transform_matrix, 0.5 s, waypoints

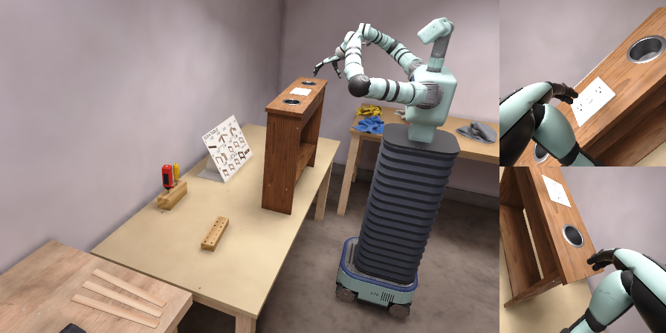R 439 -225 1377, 1 -3 -100, 85 53 -1, 81, tips 13 -21 98, 18 99 98, 3 100 99. L 473 111 1377, -1 -6 -100, -100 0 1, 81, tips 13 20 98, 18 -99 98, 3 -100 100. Base. Camera 240 1872 1787, 29 -83 -47, -94 -35 4
right matrix: -0.528 0.849 0.010 0.439 0.849 0.528 -0.028 -0.225 -0.029 -0.006 -1.000 1.377; gripper: 0.081; thumb: 0.013 -0.021 0.098; index: 0.018 0.099 0.098; middle: 0.003 0.100 0.099
left matrix: -0.004 -1.000 -0.007 0.473 -0.998 0.004 -0.062 0.111 0.062 0.006 -0.998 1.377; gripper: 0.081; thumb: 0.013 0.020 0.098; index: 0.018 -0.099 0.098; middle: 0.003 -0.100 0.100
base: 0.000 0.000 0.000

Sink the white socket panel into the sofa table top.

right matrix: -0.528 0.849 0.012 0.437 0.849 0.528 -0.028 -0.225 -0.030 -0.004 -1.000 1.378; thumb: 0.012 -0.022 0.097
left matrix: -0.003 -1.000 -0.007 0.471 -0.998 0.004 -0.063 0.111 0.063 0.007 -0.998 1.377; index: 0.018 -0.100 0.097
base: -0.086 0.000 0.002
